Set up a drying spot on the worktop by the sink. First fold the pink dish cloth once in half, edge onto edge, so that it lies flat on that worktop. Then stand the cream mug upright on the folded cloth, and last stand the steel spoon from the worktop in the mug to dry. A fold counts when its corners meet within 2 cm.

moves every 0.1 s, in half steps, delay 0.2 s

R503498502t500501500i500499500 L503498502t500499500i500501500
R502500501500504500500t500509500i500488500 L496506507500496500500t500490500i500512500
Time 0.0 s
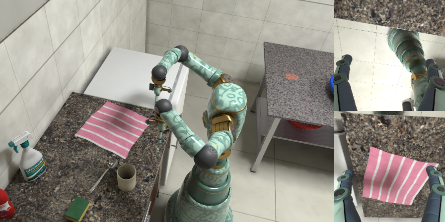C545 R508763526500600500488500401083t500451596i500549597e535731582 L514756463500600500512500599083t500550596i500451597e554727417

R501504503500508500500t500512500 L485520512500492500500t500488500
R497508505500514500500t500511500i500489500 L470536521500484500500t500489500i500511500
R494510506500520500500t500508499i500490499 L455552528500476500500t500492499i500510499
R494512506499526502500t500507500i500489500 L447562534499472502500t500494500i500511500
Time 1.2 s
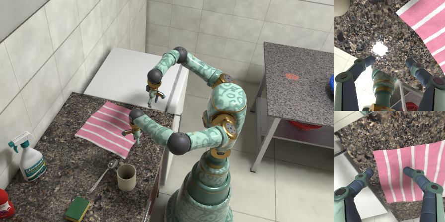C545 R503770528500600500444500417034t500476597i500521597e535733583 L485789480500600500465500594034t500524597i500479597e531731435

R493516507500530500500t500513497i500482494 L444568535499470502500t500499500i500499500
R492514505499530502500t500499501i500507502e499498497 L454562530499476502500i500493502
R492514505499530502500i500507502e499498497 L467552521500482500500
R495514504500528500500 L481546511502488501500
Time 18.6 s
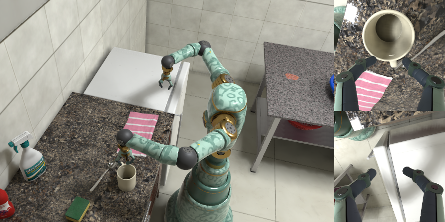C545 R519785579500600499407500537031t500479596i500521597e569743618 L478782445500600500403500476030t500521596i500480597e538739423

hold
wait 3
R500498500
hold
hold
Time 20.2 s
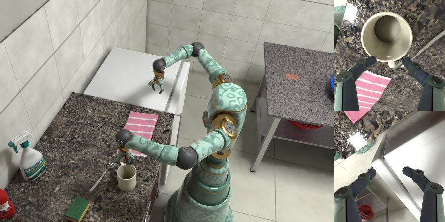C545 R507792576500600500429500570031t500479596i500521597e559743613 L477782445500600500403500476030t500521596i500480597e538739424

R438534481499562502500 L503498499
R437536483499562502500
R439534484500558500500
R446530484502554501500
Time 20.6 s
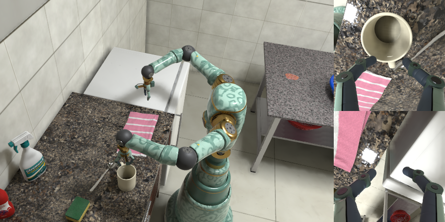C545 R493800572500600500468500595031t500479596i500521597e546745604 L477782444500600500403500476030t500521596i500480597e538739423

R460522488502542501500
R474514493500528500500
R488506497500514500500
hold
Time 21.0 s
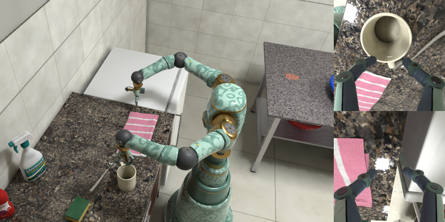C545 R480807569500600500507500600031t500479596i500521597e537750594 L477782444500600500403500476030t500521596i500480597e538739423

hold
hold
hold
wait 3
R508498498499488502500t500488500i500512500
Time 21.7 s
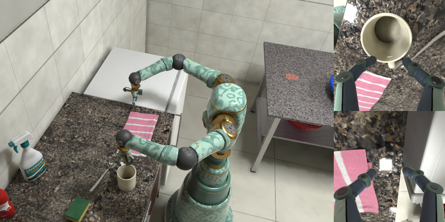C545 R478808568500600500513500599031t500479596i500521597e536751592 L477782444500600500403500476030t500521596i500480597e538739423

R513500494500476500500t500480500i500519500
R517502489500460500500i500518500e498498499
R519504486498448499500e502500501
R520504484498440499500t500497500e502500501
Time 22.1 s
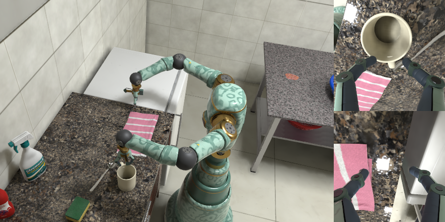C545 R480808567500600500501500600057t500465597i500533597e536751593 L477782444500600500403500476030t500521596i500480597e538739423

R523504484500438500500
R524504482500436500500
R523504484498436499500
R523504484498436499500
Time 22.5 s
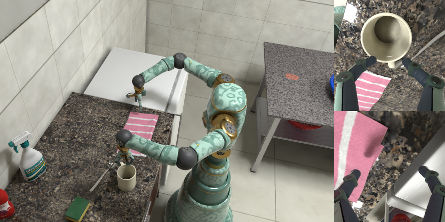C545 R484809564500600500457500590070t500459597i500540597e537750594 L477782444500600500403500476030t500521596i500480597e538738423

R523504484498438499500
R523502484500438500500
R523502484499440502500e498498499
R518504488497450501500
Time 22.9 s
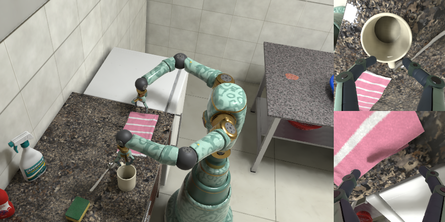C545 R488810560502600500420501560070t500459597i500540597e538751595 L477782444500600500403500476030t500521596i500480597e538738423

R512506493498464499500
R508512495500480500500
R507518497500492500500
R506522499
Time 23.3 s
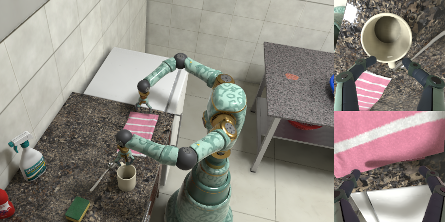C545 R491812557502600499405502531070t500459597i500540597e538751596 L477782444500600500403500476030t500521596i500480597e538739423

R503522502
R502512501
hold
hold
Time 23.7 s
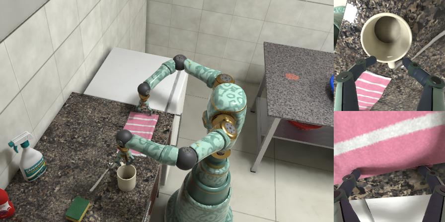C545 R491816557502600499404502529070t500459597i500540597e538754595 L477782444500600500403500476030t500521596i500480597e538739423

hold
R507500500t500490500i500510500
R510502499t500488499i500512499
R513502499t500489497i500512498
R513500499t500494497i500508497
Rt500498499i500505498
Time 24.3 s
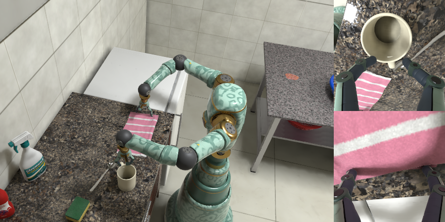C545 R492816556502600499404502529083t500452597i500546597e538754596 L477782444500600500403500476030t500521596i500480597e538739423

R504500501t500502501i500502499
R504498501t500504502i500498501
R504494501i500495502
R503484499i500495502
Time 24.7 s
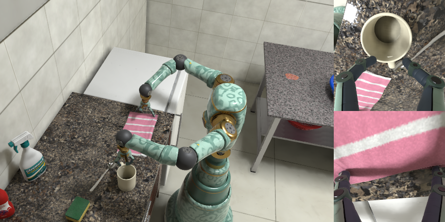C545 R494817556502600499404502529083t500447595i500555595e538754596 L477782444500600500403500476030t500521596i500480597e538739423

R502472501
R495454504
R490442505
R484446506e498474492
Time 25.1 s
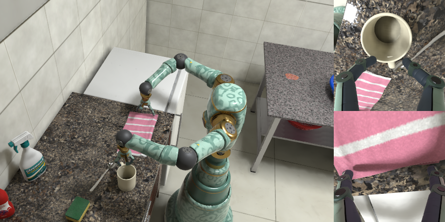C545 R493812556502600499404502529083t500450596i500550597e539752597 L477782444500600500403500476030t500521596i500480597e538739423

R484460506
R490476505
hold
R502498501
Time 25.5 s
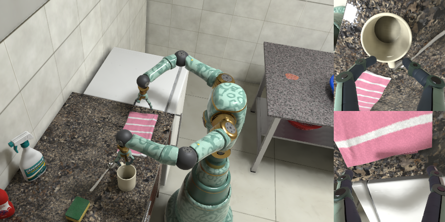C545 R490802557502600499404502529083t500450596i500550597e539747596 L477782444500600500403500476030t500521596i500480597e538738423

hold
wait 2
R503516502501498503500t500509500i500488500
R502534504501496503500t500512500
R501542503500496500500i500489500
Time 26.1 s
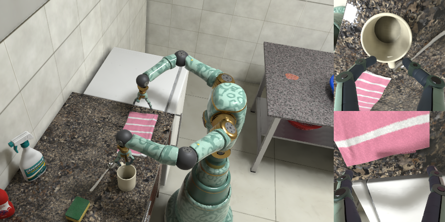C545 R489802557501600499404502529083t500450597i500549597e539747595 L477782444500600500403500476030t500521596i500480597e538738423

R501544503500494500500t500506501i500496501
R502538504t500514501i500476499
R503530502t500499500i500498500
R502522501t500498499
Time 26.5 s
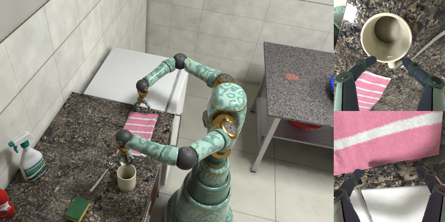C545 R489812558501600500403501525064t500463597i500537598e538751595 L477782444500600500403500476030t500521596i500480597e538738423

R502518501t500496499
R502510501t500500499i500505499
R504504501i500503499
Ri500503499
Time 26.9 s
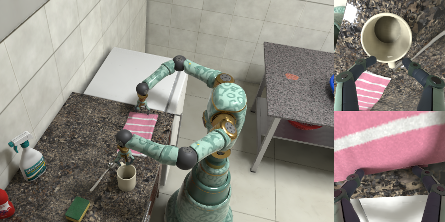C545 R489816558501600500403501525058t500464597i500532597e537754595 L477782444500600500403500476030t500521596i500480597e538738423

Ri500503500
Rt500496500i500508500
R504502501t500485499i500520499
R510502499t500484499i500523497
R513504499t500485498i500522495
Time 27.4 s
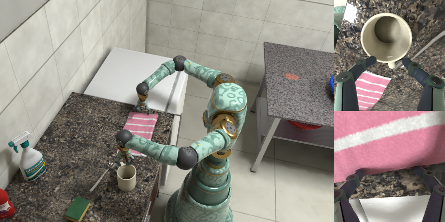C545 R489816558501600500403501525060t500464596i500534597e537755595 L477782444500600500403500476030t500521596i500480597e538738424

R513502499t500494499i500512495
R513500499t500499500i500499500
R513500499t500503501i500494503
R510500499i500492503
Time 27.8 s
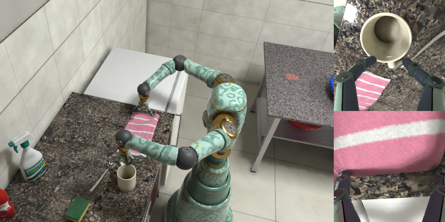C545 R491817557501600500403501525083t500447595i500557593e538755595 L477782444500600500403500476030t500521596i500480597e538738424

R507500500t500503501i500494502e496492495
R504500501i500495502e496492495
Rt500503501i500495502e496500495
Ri500496502
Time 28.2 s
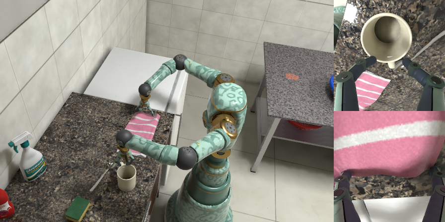C545 R492817557501600500403501525083t500449595i500551595e538754596 L477782444500600500403500476030t500521596i500480597e538738423

Rt500503501i500495502
Rt500503502i500496502
R503500502
R503494502i500495503
R503486502
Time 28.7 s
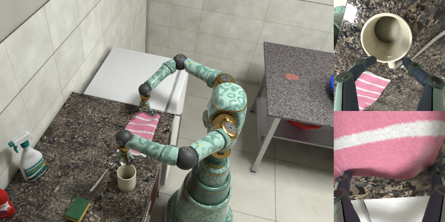C545 R492816557501600500403501525083t500449596i500550596e538753596 L477782444500600500403500476030t500521596i500480597e538738423

R503468499
R500452500t500499499i500501499
R492442505
R484440506i500503498
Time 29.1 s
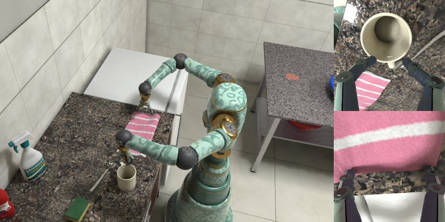C545 R492813557501600500403501525083t500452597i500546599e539752596 L477782444500600500403500476030t500521596i500480597e538738423

R488462504
R496486502
hold
hold
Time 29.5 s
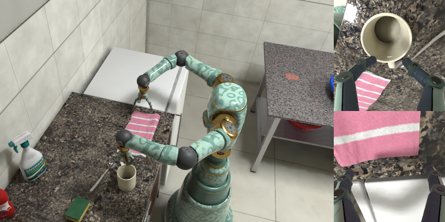C545 R490803558501600500403501525083t500451596i500548597e539747596 L477782444500600500403500476030t500521596i500480597e538738423

R507500512489500502500
R513500525475498505500
R519500541461498508500
R522500550450498511500
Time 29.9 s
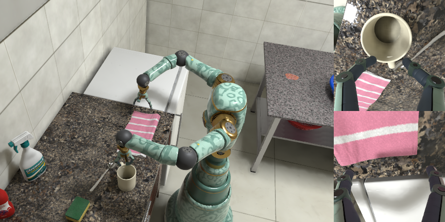C545 R490802559500600497403501525083t500451596i500549597e540748597 L477782444500600500403500476030t500521596i500480597e538738423

R525504557444498513500
R525506557441500514500
R522510555441500514500
R519518551441498514500
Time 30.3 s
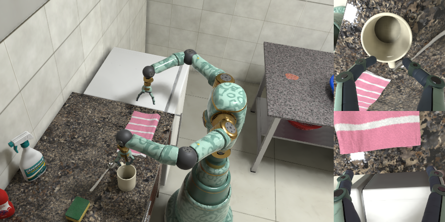C545 R494803568493592462403502523083t500451596i500549597e554754611 L477782444500600500403500476030t500521596i500480597e538738423

R517526544441498514500
R512530536441498514500
R509534530442498515500
R505534525447500516500
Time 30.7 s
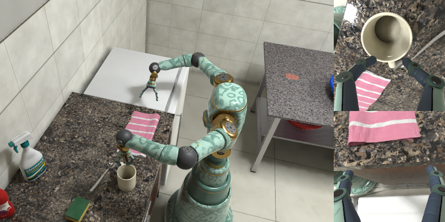C545 R498806578485566426402502521083t500451596i500549597e566764617 L478782445500600500403500476030t500521596i500480597e538738424

R505528518459500512500e488558478
R505520510473500509500e489548481
R504510505485500505500
hold
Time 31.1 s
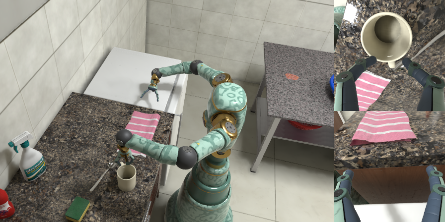C545 R498813584480532407402500521083t500451596i500549597e565775614 L477782445500600500403500476030t500521596i500480597e538738424

hold
hold
hold
hold
R502498497
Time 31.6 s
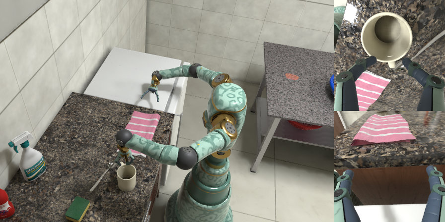C545 R499814585480525405402500521083t500451596i500549597e565779612 L477782444500600500403500476030t500521596i500480597e538739423

R501498496
hold
hold
hold
Lt500503501i500497501
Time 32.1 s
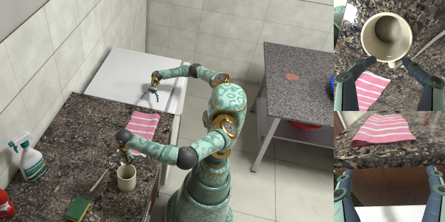C545 R498814584480525405402500521083t500451596i500549597e564779612 L477782445500600500403500476030t500521596i500480597e538739424

Lt500517502i500483502
Lt500536496i500464496
Lt500543486i500454485
Lt500535482i500462481
Lt500520485
hold
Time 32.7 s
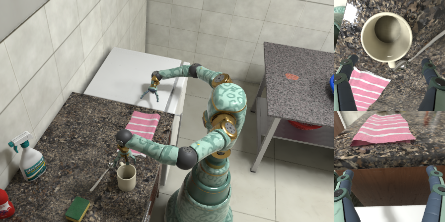C545 R498814584480525405402500521083t500451596i500549597e564779612 L477782444500600500403500476083t500553595i500450596e538739424

hold
hold
L506512499t500489509i500512509
L508526498
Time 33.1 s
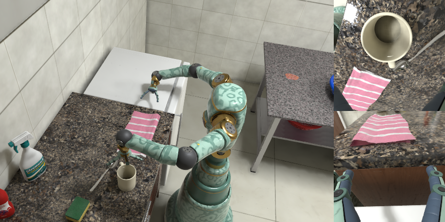C545 R498814584480525405402500521083t500451596i500549597e564779612 L477782444500600500403500476083t500572580i500428581e538739424

L509532497t500490508i500512509
L509534497t500494504i500504503
L507536497i500504503
L504536498t500496503i500501501
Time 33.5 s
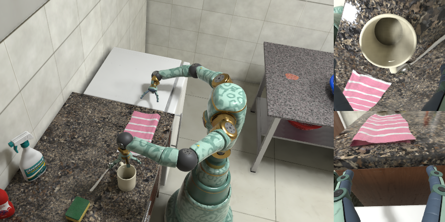C545 R498814584480525405402500521083t500451596i500549597e564779612 L478787444500600500403500476083t500562588i500438589e538740422

L503534499t500499501i500502501
L504528501
L503516499
hold
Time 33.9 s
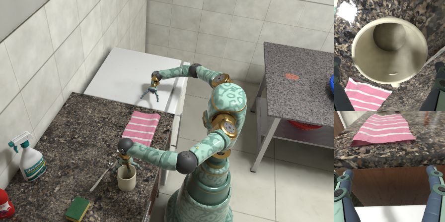C545 R498814584480525405402500521083t500451596i500549597e564779612 L479795444500600500403500476083t500558591i500441591e538743422

hold
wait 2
Lt500494504i500504503
hold
Lt500494503i500504503
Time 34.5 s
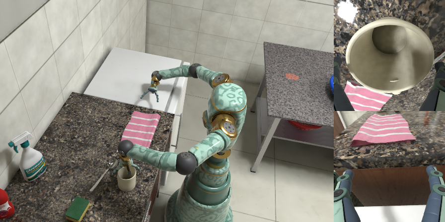C545 R498814584480525405402500521083t500451596i500549597e564779612 L479797444500600500403500476083t500559591i500442591e538744422

Lt500495503i500505503
Lt500496502i500506503
Li500506502
Lt500501499i500506502
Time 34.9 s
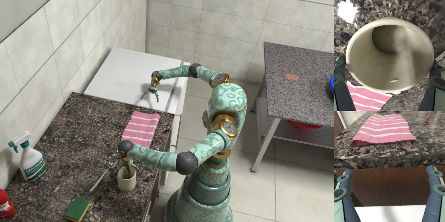C545 R498814584480525405402500521083t500451596i500549597e564779612 L479797444500600500403500476083t500551596i500447595e538744422

Lt500499500i500501501
Lt500486504i500522505
Lt500470505i500544501
Lt500461501i500558492
Lt500463500
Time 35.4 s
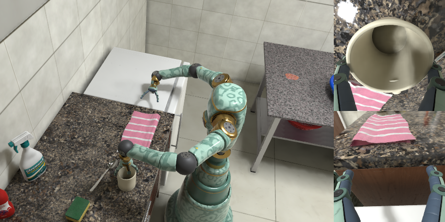C545 R498814584480525405402500521083t500451596i500549597e564779612 L479797444500600500403500476083t500548597i500454597e538744422

Lt500461498i500556488
L503500499
L504496501t500463498
L504480501
L504464505
L506456520
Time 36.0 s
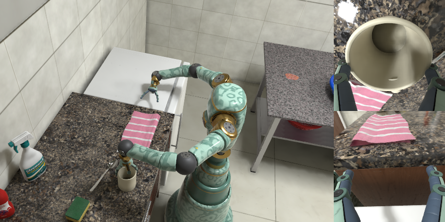C545 R498814584480525405402500521083t500451596i500549597e564779612 L479796444500600500403500476076t500543597i500456597e538744422

L506454542e489474517
L507468569e480472527
L511486590
L512496599
